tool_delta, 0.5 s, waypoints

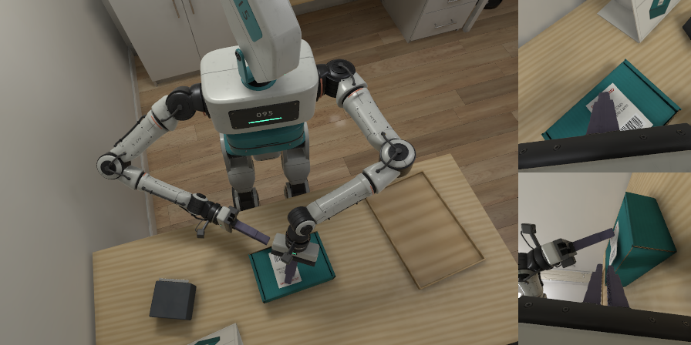R -59 1064 262, 88 11 -46, -10 99 5, 10. L 13 1081 141, -14 88 -45, -95 0 30, 0. Base. Camera 1174, -7 90 43, 100 7 0

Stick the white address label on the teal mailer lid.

R502468429500500500500 L473520487500499500500 B500500500
